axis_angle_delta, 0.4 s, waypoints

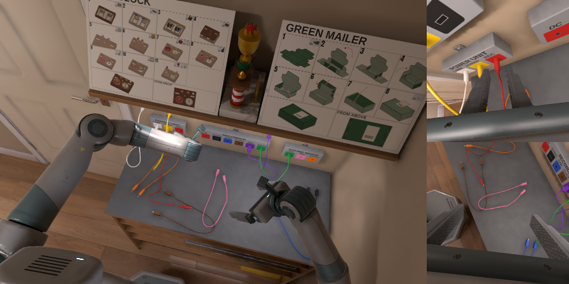R 461 -324 341, 27 43 -86, 85 -53 0, 128. L 764 4 158, 61 38 -70, -3 -87 -50, 30. Base. Camera 81 -250 1285, 52 8 -85, 21 -98 4

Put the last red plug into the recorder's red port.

right position: 0.0 0.1 0.0
left position: -12.3 -2.9 4.8; rotation: -0.35 0.17 -0.92 28.4
base: 0.0 0.0 0.0
